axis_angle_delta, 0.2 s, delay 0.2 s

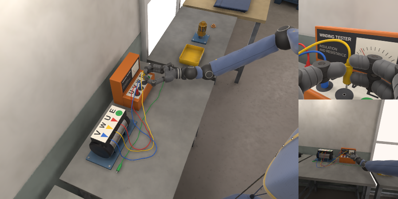R 929 -5 142, 66 75 -1, 75 -66 1, 4, tips 0 -15 159, 15 10 161, -15 14 161. Camera 195 655 1099, 47 -44 -76, -70 -71 -2

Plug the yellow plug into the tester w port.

position: -0.1 0.1 -0.1; rotation: 0.91 -0.26 -0.32 1.3; gripper: 0.0; thumb: 0.0 2.4 -1.7; index: 0.0 -2.0 -1.3; middle: 0.0 -2.2 -1.3
